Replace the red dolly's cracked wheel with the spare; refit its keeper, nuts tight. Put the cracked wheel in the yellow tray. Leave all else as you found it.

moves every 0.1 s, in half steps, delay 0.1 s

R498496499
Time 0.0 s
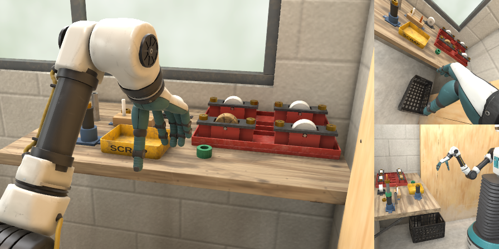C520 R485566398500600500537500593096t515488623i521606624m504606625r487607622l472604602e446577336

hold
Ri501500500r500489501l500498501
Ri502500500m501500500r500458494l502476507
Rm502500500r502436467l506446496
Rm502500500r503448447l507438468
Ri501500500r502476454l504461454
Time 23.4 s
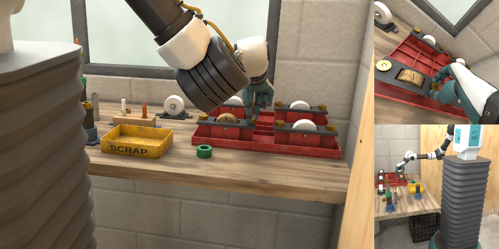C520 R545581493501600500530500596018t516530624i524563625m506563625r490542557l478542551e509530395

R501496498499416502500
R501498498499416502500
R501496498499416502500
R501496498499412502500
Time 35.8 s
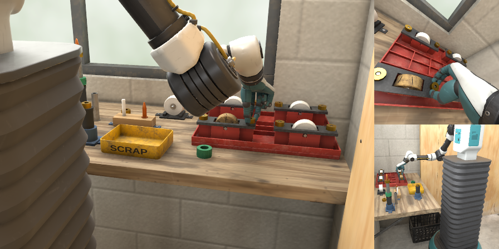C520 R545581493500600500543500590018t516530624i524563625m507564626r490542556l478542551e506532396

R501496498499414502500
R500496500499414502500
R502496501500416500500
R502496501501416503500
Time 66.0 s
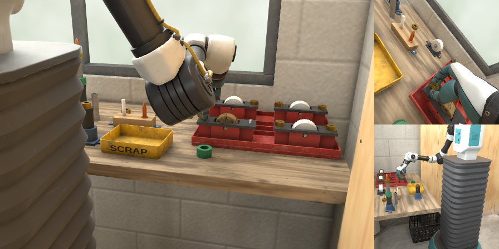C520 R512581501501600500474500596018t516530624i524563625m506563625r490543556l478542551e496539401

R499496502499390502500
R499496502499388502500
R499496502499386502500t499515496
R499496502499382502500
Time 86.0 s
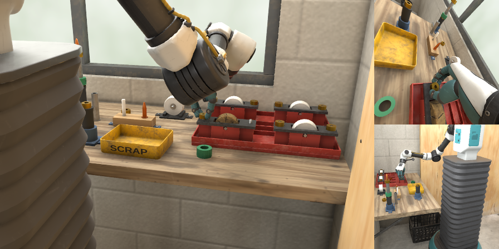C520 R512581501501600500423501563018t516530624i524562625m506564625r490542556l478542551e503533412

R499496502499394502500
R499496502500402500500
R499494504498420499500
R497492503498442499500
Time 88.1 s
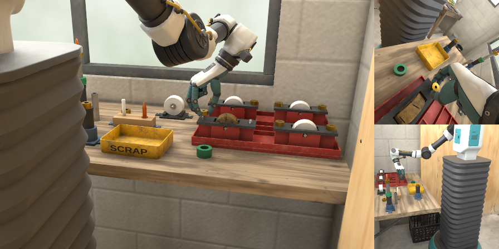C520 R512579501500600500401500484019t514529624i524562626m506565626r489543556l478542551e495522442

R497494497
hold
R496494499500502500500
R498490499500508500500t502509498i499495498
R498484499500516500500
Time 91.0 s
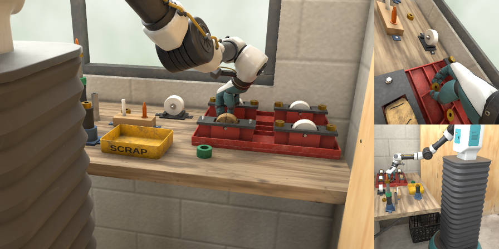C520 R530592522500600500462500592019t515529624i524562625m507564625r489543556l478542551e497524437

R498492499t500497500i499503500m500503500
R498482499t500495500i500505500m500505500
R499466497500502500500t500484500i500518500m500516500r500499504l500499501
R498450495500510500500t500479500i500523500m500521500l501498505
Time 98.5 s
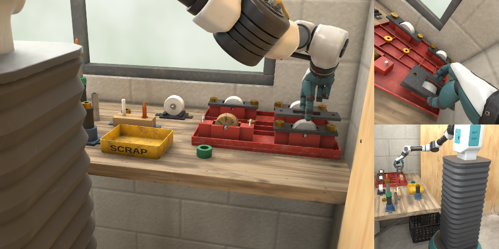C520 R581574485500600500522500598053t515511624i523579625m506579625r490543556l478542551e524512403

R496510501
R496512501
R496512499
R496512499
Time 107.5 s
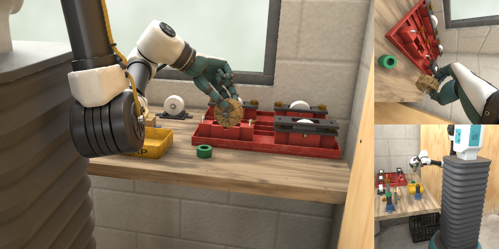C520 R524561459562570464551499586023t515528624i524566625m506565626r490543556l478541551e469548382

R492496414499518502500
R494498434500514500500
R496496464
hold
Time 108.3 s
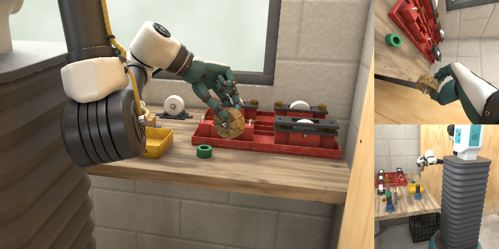C520 R523561442557570457560500580023t515528624i524566625m506565626r490543556l478541551e471543367

R497500503
hold
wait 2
B500500501
B499503508
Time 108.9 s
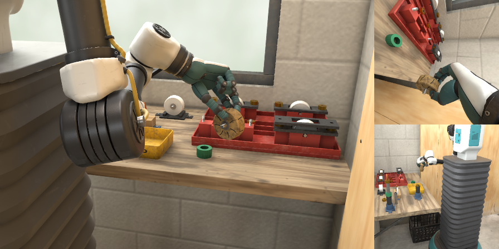C520 R523561442557570457560500580023t515528624i524566625m506565626r490543556l478541551e471543367

B498509523
R495496502500500500500t500521493m500489495 B497516540
B496521553
B496525563
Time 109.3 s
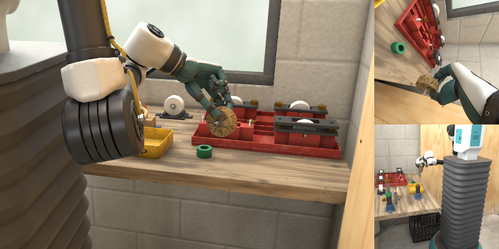C520 R517562448559571461555500583023t515528624i524566625m506565626r490543556l478541551e469544371

B495527569
B495528572
B494527570
B495524563
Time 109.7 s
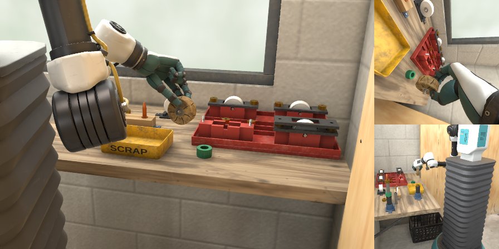C520 R493561468566570473538500593022t514528624i524565625m506565625r490543556l478541551e462544382

B496519551
B497515538
B499508521
hold
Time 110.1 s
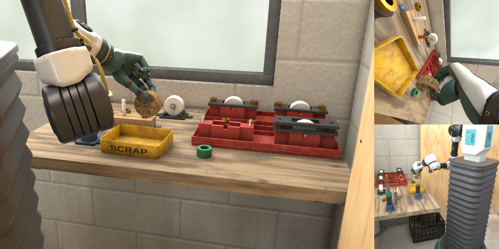C520 R474561478569570483524500597022t514528624i524565625m506565625r490543556l478541551e456543390

hold
hold
hold
hold
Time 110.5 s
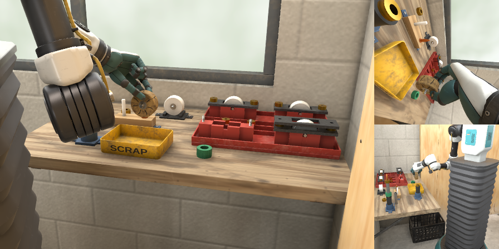C520 R471562480569571485522500598022t514528624i524565625m506565625r490543556l478541551e456543390

R494518500t502521494
R498544499
R500564500
R500568500500498500500
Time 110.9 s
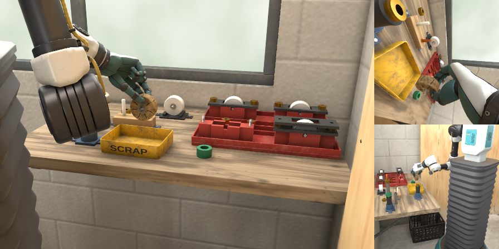C520 R471565480569570485522500598023t515528624i524565625m506565625r490543556l478541551e454543389

R498568499
R496564499
R496550501
R496536501
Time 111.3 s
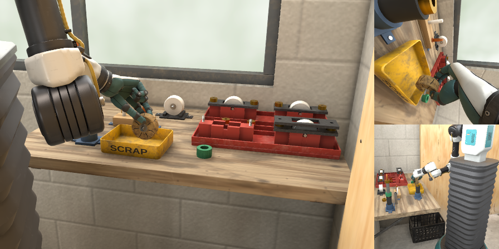C520 R471579480569570485521500598023t515528624i524565625m506565625r490543556l478541551e452543386

R497524501
R498518499
R497510501
R497502501
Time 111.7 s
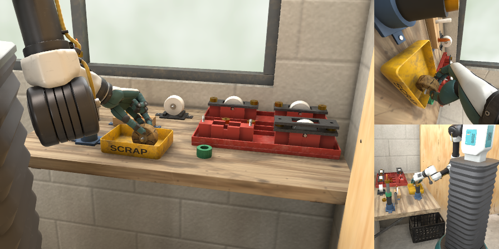C520 R471585480569571485521500598023t515528624i524565625m506565625r490543556l478541551e451544386

hold
hold
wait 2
R499496502
hold
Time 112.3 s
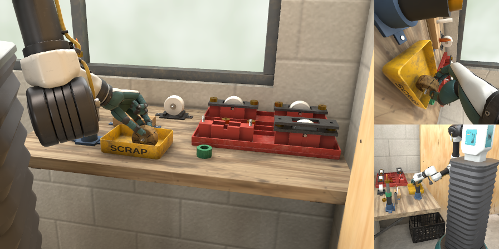C520 R471586480569571485521500598023t515528624i524565625m506565625r490543556l478541551e451544386

hold
hold
Rt501517495i499492497m500492497
R497496501500498500500t500506499i500497499m500497499
Rt500499500i500501500m500501500
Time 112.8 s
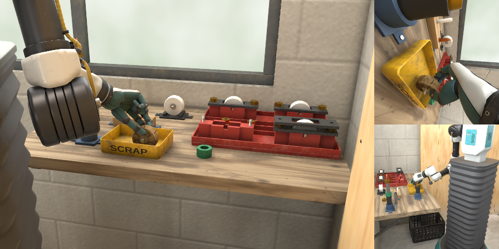C520 R471586480569571485521500598023t515528624i524565625m506565625r490543556l478541551e451544386

R498494499501500498500t500497500i500503500m500503500
R498482499t500495500i500505500m500505500
R497470501t500493500i500509500m500508500r500498504l500499501
R499456504t500495500i500506500m500506500r500499504l501498505
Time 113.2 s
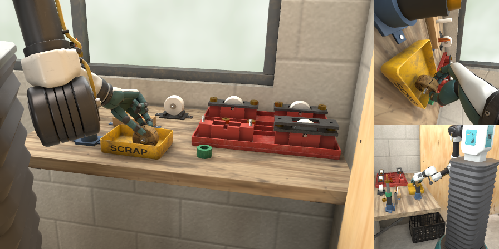C520 R471585480570570486521499598029t515524625i524568625m506568625r490543556l478541551e451544386

R500446511499500502500m500503500r500498507l500499504
R504436536l500499503
R510434563501500503500r500500504l500500502
R516452588r500500502
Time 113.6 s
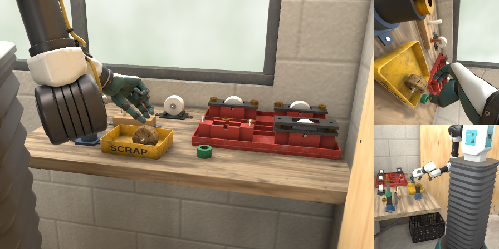C520 R472575482569571486520499598039t515520625i524574625m506574625r490541562l478540555e454543389

R520474605501500503500r500500502l501500502
R521492614499500504500
R521496614501500504500r500500502l500500502
R522496612501500504500
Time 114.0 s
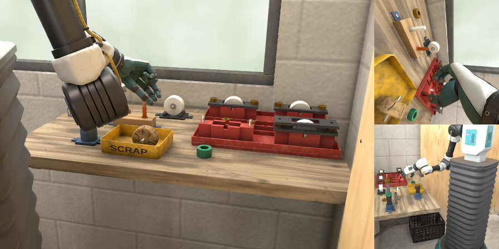C520 R476569501568572486521500598040t515519625i524574625m506574625r490541565l479540558e459544408

R522496612
R522496612503500503500l501500501
R522496612503500503500
R522496612502500505500
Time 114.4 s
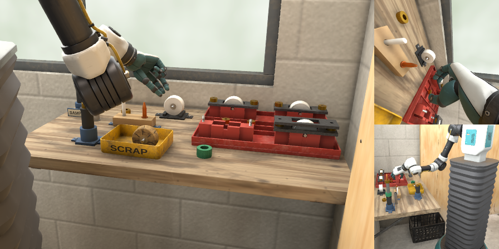C520 R480569520566574486521500598040t515519625i524574625m506574625r490541566l478540559e457543428

R522496612
R521498609
R517504602501498503500
R513512577
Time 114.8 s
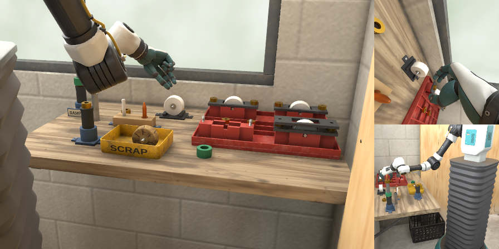C520 R485569545564576485522500598040t515519625i524574625m506574625r490541566l479540559e451536448

R509518552
R504514525
hold
hold
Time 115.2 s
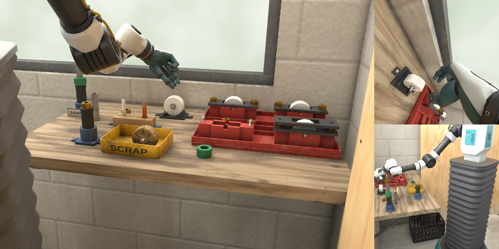C520 R488572556563576486522501598040t515519625i524574625m506574625r490541566l479540559e446530460

hold
hold
hold
R498496495
hold
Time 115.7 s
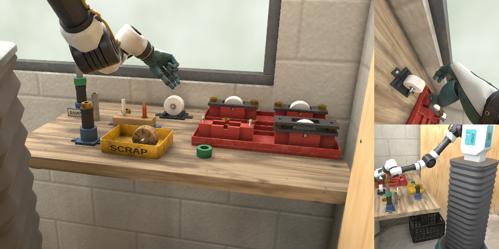C520 R488572557563576486521500598040t515519625i524574625m506574625r490541566l479540559e446530460

hold
R499496496
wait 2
R499514497
R499530496
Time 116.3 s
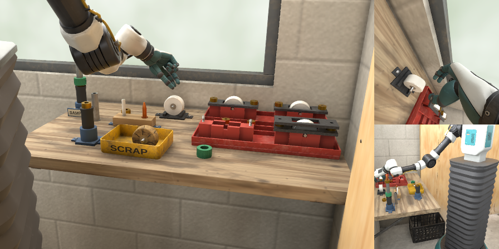C520 R488572556563576486521500598040t515519625i524574625m506574625r490541566l479540559e446530460

R499540496
R499534497502502501500
R499528497
R497522497
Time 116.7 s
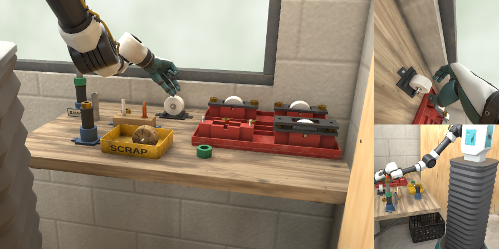C520 R488579556563576486522500598040t515519625i524574625m506574625r490541566l479540559e444530461

R499520497
R499518497
R499510497
hold
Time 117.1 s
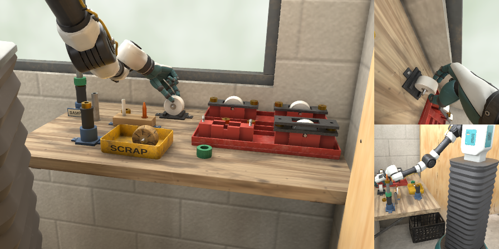C520 R488584556563577486522500598040t515519625i524574625m506574625r490541566l479540559e443529462

R499496497
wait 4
R501494498
hold
hold
hold
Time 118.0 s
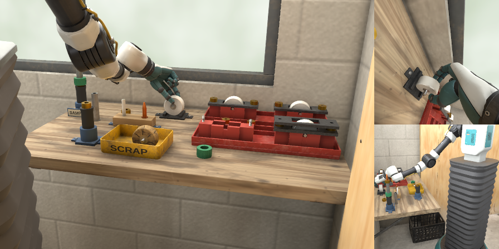C520 R488585556563577486522500598040t515519625i524574625m506574625r490541566l479540559e443529462

Rt500506500i500495500m500495500
R499496496
Rm500495500
R499498496500498500500t500505500i500495500m500494500
Rt500505500m500495500
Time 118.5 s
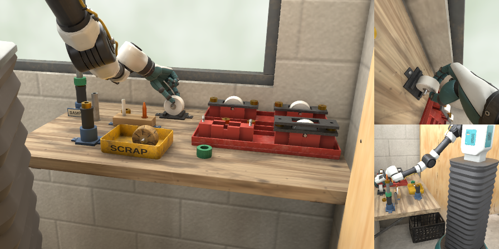C520 R488585556563577486522500598029t515525625i524569625m506569626r490541566l479540559e443529462

R499496497500500500500t500505500i500495500m500494500
Rt500501499i499500500m500498499
Rt501509498i499497499m500495498r500500499l500500499
Rt502518495i499493498m499492496r500500497l500500497
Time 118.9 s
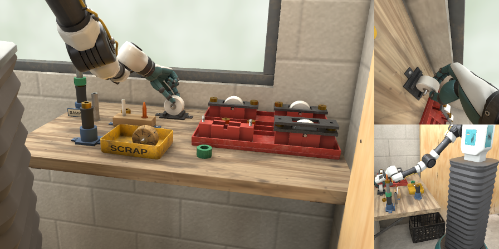C520 R488585556563577486522500598026t515526625i524567625m506566626r490541566l479540559e443529462

R497494497t502523492i499490497m499489495
R497482497t502522493r500500497
R499470497i499490497m500488496r500500497l501500498
R501458496l501501498
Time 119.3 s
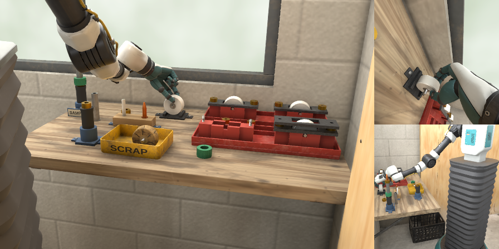C520 R488584556563577486522500598023t515528624i524566625m506566625r490541563l479540557e443529461

R499450496500498500500r500500497l500501498
R497434497500492500500r500500497l500500498
R495414496500488500500
R486400486500482500500r500501497l500500498
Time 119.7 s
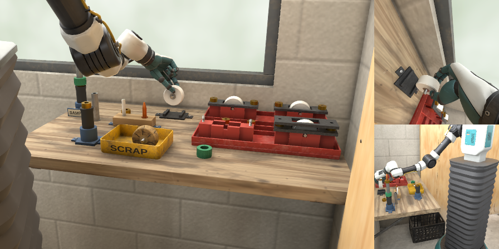C520 R488574556563577488518500598023t515528624i524566625m507566626r490540560l479540554e446531459

R471398475500478500500
R443422457500474500500
R421450442500472500500t501521493r499501498l500501499
R405478433500472500500
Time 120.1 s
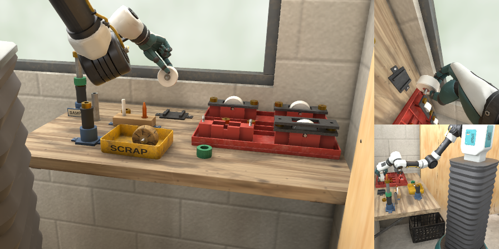C520 R481558551564577498503499600023t515528624i524566625m507566626r491541557l479540552e453534452

R403490432500472500500
R403496432500476500500
R410498436500480500500
R424498446500484500500
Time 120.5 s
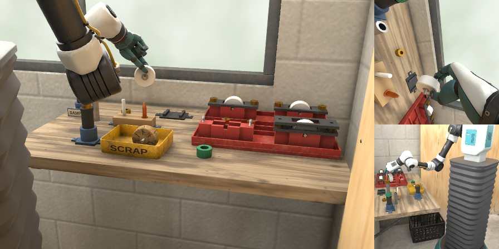C520 R463556539564577510485499599022t515528624i524566625m507566626r490542556l478541551e450542438

R444498461500490500500
R467498478
R486498491
hold
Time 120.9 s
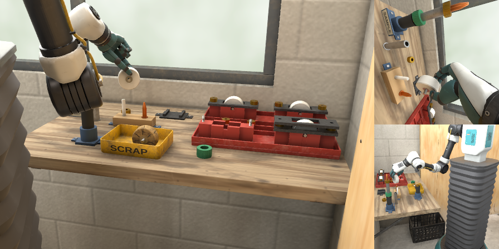C520 R453556532563577514479499598022t515528624i524566625m507566626r490542556l478541551e442546430

hold
R498496499
hold
R496496501
R496498501
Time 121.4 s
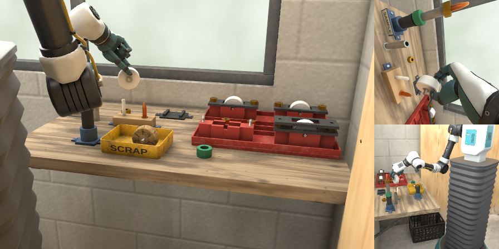C520 R453556532563577514480499598022t515528624i524566625m507566626r490542556l478541551e442546430

R496498501
hold
hold
hold
B500498496
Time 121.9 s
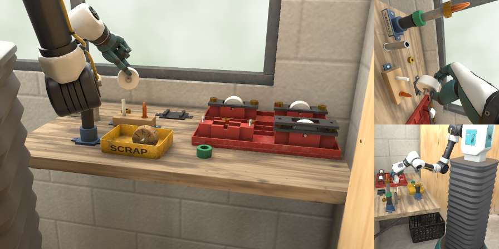C520 R453557532563577514480499598022t515528624i524566625m507566626r490542556l478541551e441546430

B501494485
B502488469
B502482453
B503476441
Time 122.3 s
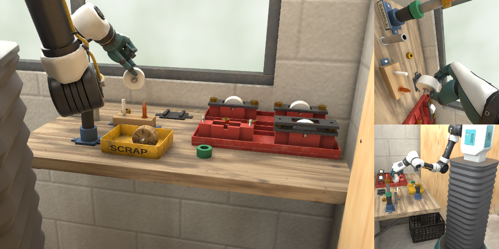C520 R460556530563577511484499599022t515528624i524566625m507566626r490542556l478541551e445546429

B503473434
B503472430
B503472429
B503474434
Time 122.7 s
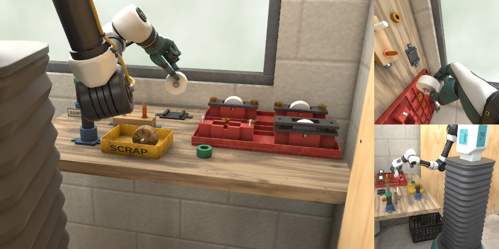C520 R491557520564577500500499600022t515528624i524566625m507566626r490542556l478541551e461546421

B502478443
B501483455
B501489472
B501495489
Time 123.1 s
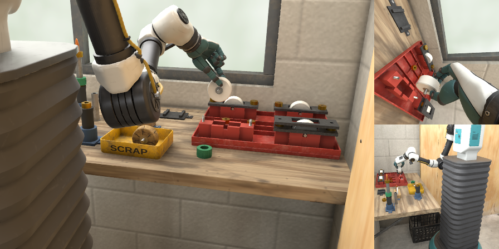C520 R525557501563577488520499598022t515528624i524566625m507566626r490542556l478541551e473546411

hold
hold
hold
hold
